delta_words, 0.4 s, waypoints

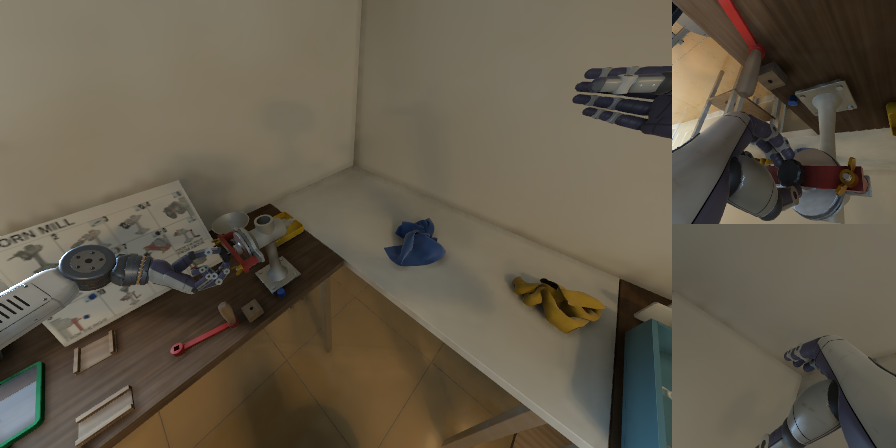R 356 48 358, -79 2 62, 62 4 79, 96, tips 15 -12 123, 21 106 124, 4 106 125, -13 107 122, -28 104 102. L -292 430 376, 71 0 70, -34 -87 35, 25, tips 15 -26 124, 23 -66 125, 6 -66 125, -10 -40 64, -21 -39 58. Head -2 40. Camera 620, 0 64 77, 100 0 0

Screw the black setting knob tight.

R right 0 tipaway 0 L left 1 tipaway 23 tipleft 23 close 16t501483496i499508498m500509497r500500495l501499497
